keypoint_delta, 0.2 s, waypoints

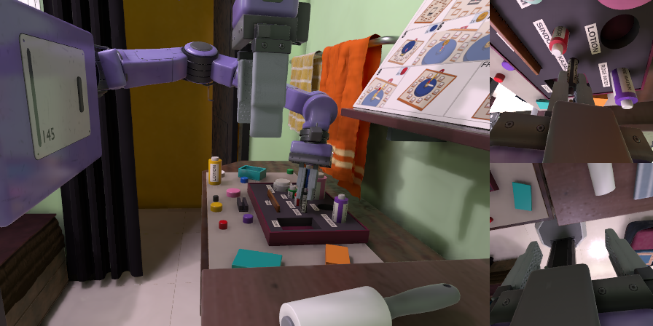R 14 35 337, 0 100 0, 14 0 -99, 94. L 153 249 690, -13 94 -32, 93 0 -38, 13. Base. Camera 333, 1 25 97, 100 -4 0

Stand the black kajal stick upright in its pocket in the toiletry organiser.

R500500500 L500506500496500502505500498 B500500500
